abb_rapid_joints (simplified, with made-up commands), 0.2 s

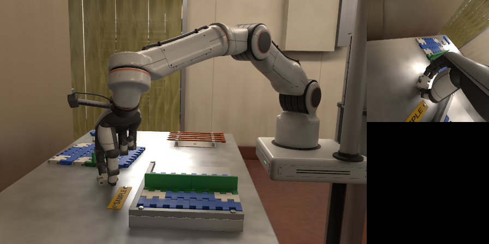R joints -46 55 52 -68 107 82, 639 403 21, 0 0 -100, 43 -90 0, 45, tips 21 32 176, 34 98 178, 9 98 177, -14 57 91, -30 56 81. Torso joints 452. Base. Camera 420 1213 315, 4 -98 -19, -100 -5 2
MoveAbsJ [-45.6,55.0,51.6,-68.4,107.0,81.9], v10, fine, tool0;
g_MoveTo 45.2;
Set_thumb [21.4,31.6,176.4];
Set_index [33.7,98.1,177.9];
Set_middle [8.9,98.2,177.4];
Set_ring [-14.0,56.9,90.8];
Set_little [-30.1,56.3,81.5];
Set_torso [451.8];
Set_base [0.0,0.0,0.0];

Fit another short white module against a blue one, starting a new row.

MoveAbsJ [-46.2,51.6,55.9,-68.3,104.6,81.7], v100, fine, tool0;
g_MoveTo 30.2;
Set_thumb [22.6,46.1,173.8];
Set_index [32.7,90.1,175.9];
Set_middle [8.9,91.2,175.4];
Set_ring [-14.0,56.9,86.8];
Set_little [-29.1,56.8,79.3];
Set_base [-0.1,0.0,0.0];
